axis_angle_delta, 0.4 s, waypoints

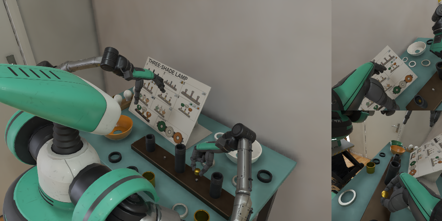R 428 -140 84, -40 -1 -92, 0 100 0, 8, tips 16 31 124, 15 62 125, 7 45 63, -10 43 56, -22 42 51. L 453 135 272, 15 -4 -99, -95 25 -16, 96, tips 15 12 123, 21 -106 124, 4 -106 125, -13 -107 122, -28 -104 102. Base. Camera -129 -551 823, 57 59 -57, 71 -70 -1

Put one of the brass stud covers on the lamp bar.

right position: 0.0 0.0 -1.6; rotation: 0.36 0.41 -0.84 0.2; gripper: 0.0; thumb: 0.1 0.5 -0.1; index: 0.1 -0.5 -0.1; middle: 0.0 0.0 0.4; ring: 0.0 -0.1 0.3; little: 0.1 -0.1 0.1
left position: 0.0 0.0 0.0
base: 0.0 0.0 0.0
